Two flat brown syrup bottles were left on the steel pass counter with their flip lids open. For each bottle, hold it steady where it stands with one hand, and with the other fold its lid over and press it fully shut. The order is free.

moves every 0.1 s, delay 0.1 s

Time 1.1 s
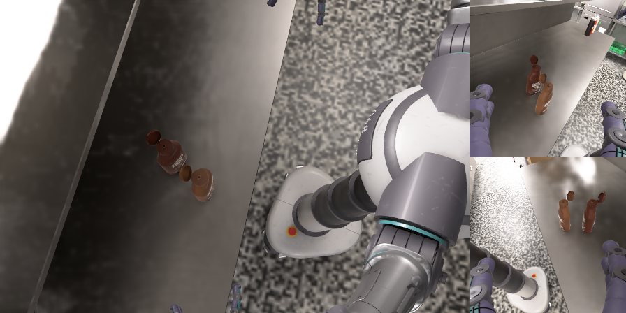C576 R528650358466557425412508547083t500450596i508549597m492549597e598619388 L489650232474538589594489532083t500550596i508451597m492451597e525594225

hold
R500501500 L500501500
R500506500e500506500 L500506500e500506500
R500512500e500513500 L500512500e500512500
R500516500e500517500 L500517500e500517500
R500521500e500519500 L500521500e499520499
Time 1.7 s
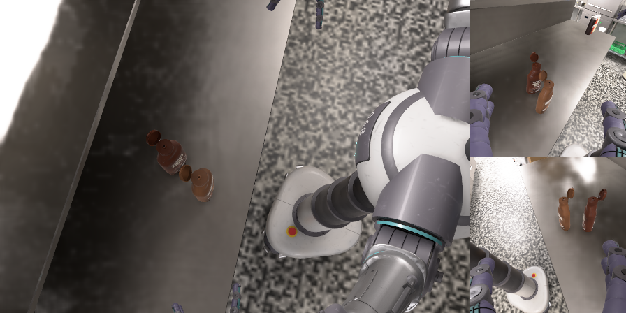C576 R528655358466557425412508547083t500450596i508549597m492549597e598624388 L489655232474538589594489532083t500550596i508451597m492451597e525599224

R500524500e500521500 L501524500e499522498
R500523500e500521500 L501523500e499522499
R501521500e500521500 L500520500e500521500
R501520500e500521500 L500519500e500520500
R500520500e500520500 L500520500e500520500
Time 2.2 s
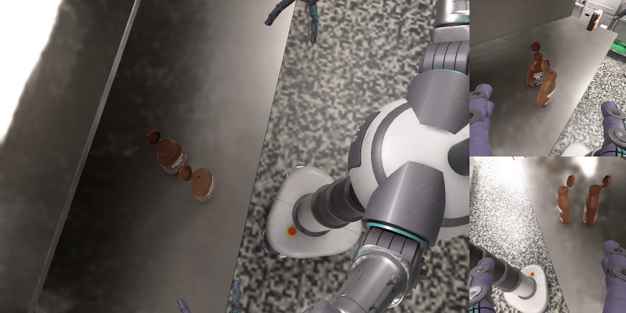C576 R528667358466557425412508547083t500450596i508549597m492549597e598636388 L489668232474538589594489532083t500550596i508451597m492451597e524611224

R500518500e500520500 L500519500e500520500
R500518500e500520500 L500519499e500520500
R500520500e500520500 L500519500e500520500
R500520500e500520500 L500520500e500520500
R500520500e500520500 L500520500e500520500
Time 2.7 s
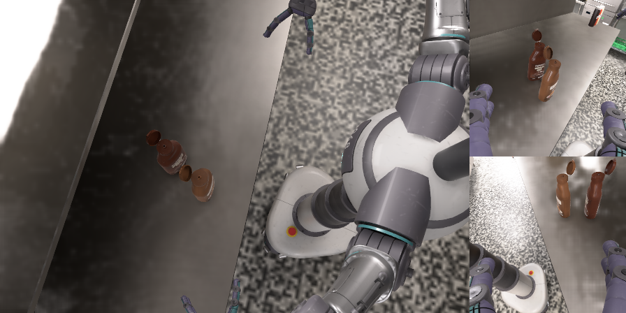C576 R528679358466557425412508547083t500450596i508549597m492549597e598647388 L489679232474538589594489532083t500550596i508451597m492451597e524623224

R500519500e500519500 L501519500e500520500
R501519500e500519500 L501519500e500519500
R501519500e500519500 L500519500e500519500
R500519500e500519500 L500518500e500519500
R500517499e500519500 L500517500e501519501
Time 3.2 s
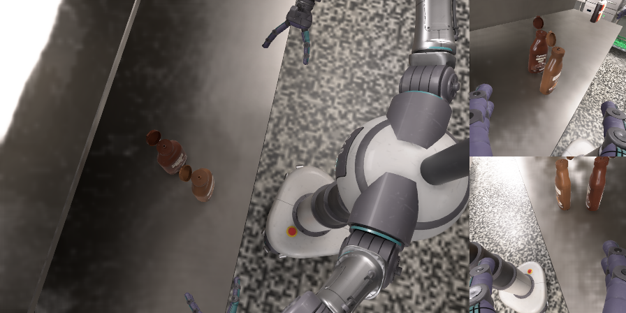C576 R528689358466557425412508547083t500450596i508549597m492549597e598658388 L489690232474538589594489532083t500550596i508451597m492451597e524633224

R500515500e500519500 L500516500e502518502
R500511500e500516499 L500512500e502515502
R500506500e500509500 L500506500e501508501
hold
hold
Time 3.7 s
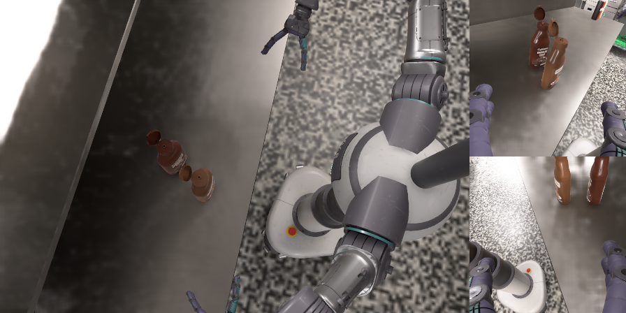C576 R528694358466557425412508547083t500450596i508549597m492549597e598664388 L489695232474538589594489532083t500550596i508451597m492451597e525639225

hold
hold
R494499491501501501500t500502500i500498500m500498500 L499503504500501500500
R486498480503502501500t500505500i500495500m500495500 L498507510500503501500
R478497469505503501500t500509500i500492500m500492500 L496511515500505502500
R473496461506504502500t500510500i500490500m500490500 L494514519499506502500
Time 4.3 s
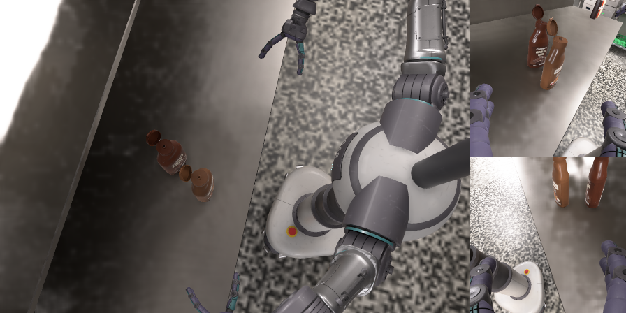C576 R524694352463559428413506549081t500454596i508545597m492545597e593660386 L488697235477538590595490529083t500550596i508451597m492451597e523641225

R470495458506505502500t500510500i500489500m500489500 L493515522499506501500
R470495458506505502500t500508500i500489500m500489500 L493515522499506501500
R470495458506505503500t500507500i500489500m500489500 L493515522499506502500
R470496458506505503500t500505500i500489500m500489500 L494515521499506502500
R470496458506505502500t500505500i500496500m500496500 L494514521500506502500e488510509
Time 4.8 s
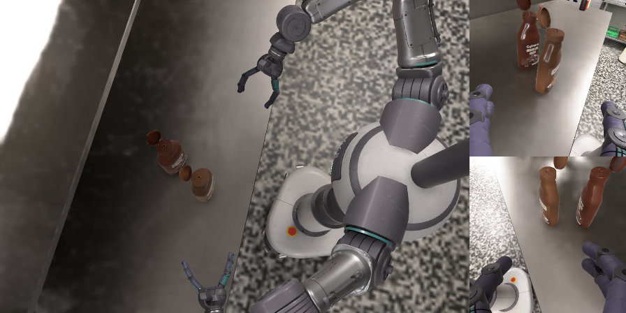C576 R507692329455565439418496557052t500467597i508530597m492530597e574646373 L485705247486539591598494518083t500550596i508451597m492451597e517645228

R470495458506505502500t500506500i500496500m500496500 L493514522500506502500
R470495457506504503500t500508500i500497500m500497500 L493515522499506502500
R470495457506504503500t500502500i500495499m500495499 L494515521499506502500
R470495458506505502500t500517496i500483496m500483496 L494514521499506502500
R471496459506505502500t500502500i500499500m500499500 L494514522499506502500
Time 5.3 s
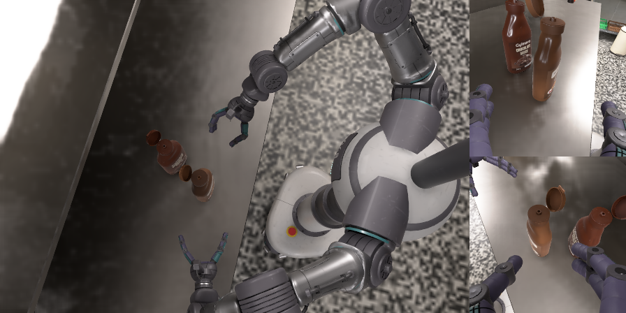C576 R490689306447570451423486563038t500474597i508523597m492523597e558640346 L481714259495540592600497506083t500550596i508451597m492451597e511651233

R472496460506504502500 L494514521499506501500
R474496463505504502500t500495501 L495513519500505501500
R481497472504503502500 L496510514500504501500
R488498481503502501500 L497506509500503501500
R494499491 L499502505
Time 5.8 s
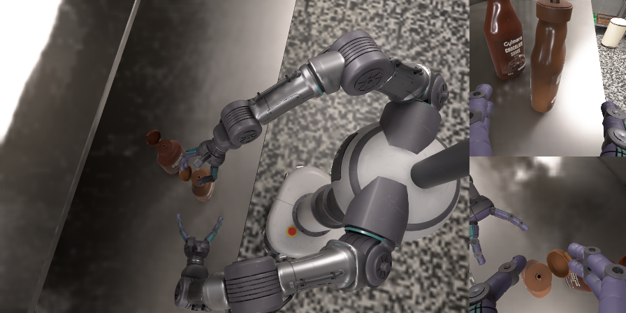C576 R477687287442572462429477566035t500477596i508522597m492522597e551645324 L478721269504540591600499496083t500550596i508451597m492451597e507657238

hold
hold
hold
hold
R498500502 L501505511t500498500i500502500m500502500
R495501503 L501510522t500495500i500505500m500505500e496505514
